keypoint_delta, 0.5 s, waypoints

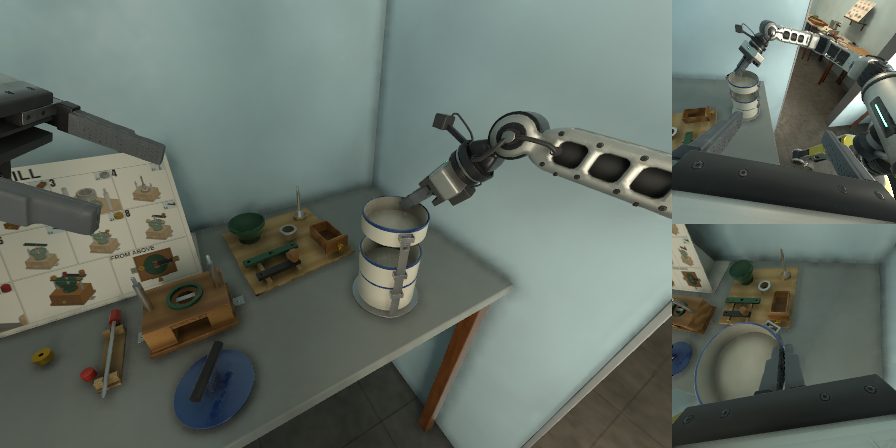R 142 264 468, -53 74 41, 61 0 79, 5. L -175 92 206, 87 47 14, 16 0 -99, 110. Base. Head -4 34. Camera 466, 0 56 83, 100 0 0

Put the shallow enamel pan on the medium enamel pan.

R501531499501499503495500495 L499501501501498497504497498 B501500500
